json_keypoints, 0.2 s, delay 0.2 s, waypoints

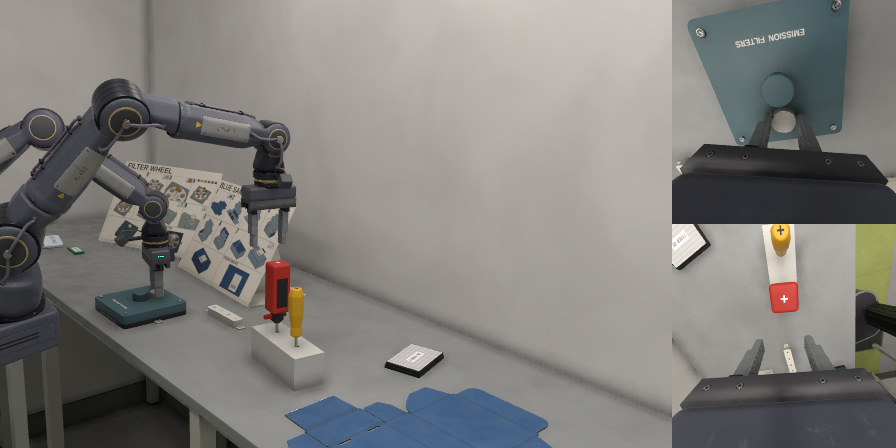R 449 -526 261, 0 0 -100, -91 41 0, 58. L 482 -136 49, 0 0 -100, 49 87 0, 34. Base. Camera -678 -1422 651, 82 52 -24, 55 -84 4
{"right": {"points": [449.4, -525.9, 380.7, 484.4, -541.6, 260.5, 413.4, -509.6, 260.9]}, "left": {"points": [481.8, -135.4, 168.7, 495.1, -112.1, 48.6, 468.9, -159.3, 48.7]}, "base": [0.0, 0.0, 0.000]}

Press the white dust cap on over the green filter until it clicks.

{"right": {"points": [449.7, -526.0, 380.7, 485.2, -541.9, 260.7, 413.9, -510.8, 260.8]}, "left": {"points": [482.0, -136.1, 168.1, 497.6, -107.5, 48.2, 466.3, -163.4, 47.9]}, "base": [0.2, 0.5, 0.000]}
